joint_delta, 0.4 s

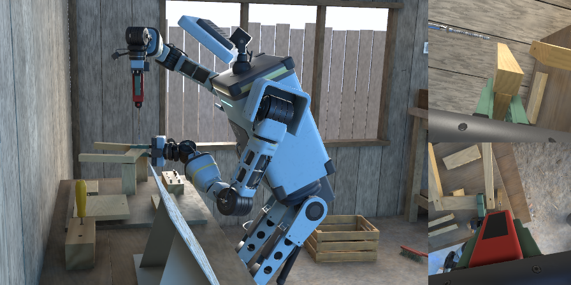R joints 144 31 -88 92 -65 106 -110, 476 -150 1173, -1 -1 -100, -10 -99 1, 42. L joints 44 0 -60 109 -51 -56 -35, 499 -92 956, 96 -28 0, 0 1 -100, 15. Torso joints 417. Base. Camera 625 1868 1405, -21 -95 -21, -98 21 2

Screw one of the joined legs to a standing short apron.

R502499500498498501502488 L498495496493491505506485 B500500500
